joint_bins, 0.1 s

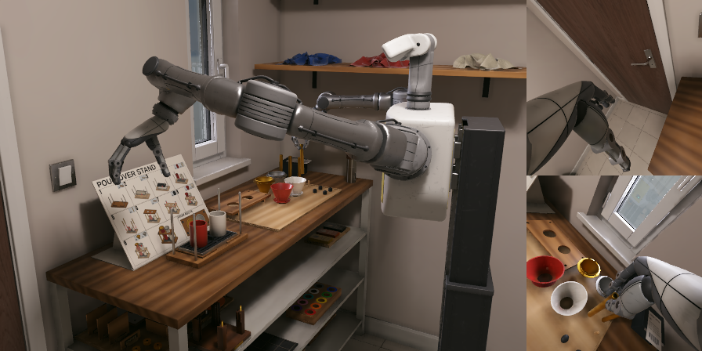R joints 11 93 -13 88 95 -51 -3, 565 -692 1075, 0 0 -100, 100 5 0, 5, tips 17 40 134, 26 61 136, 6 62 135, -12 47 60. L joints 98 77 -81 85 -107 87 -107, 676 408 1230, 0 0 -100, -71 -71 0, 104, tips 9 10 133, 25 -112 135, 7 -113 135, -11 -113 131. Torso joints 782. Base. Camera -7 1433 1564, 32 -91 -27, -94 -33 -1

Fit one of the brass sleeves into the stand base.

132 129 126 140 119 127 145 0 128 128 128 128 128 128 128 128 128 128 128 128 128 128 128 128 128 128 128 255 128 128 128 128 128 128 128 128 128 128 128 128 128 128 128 128
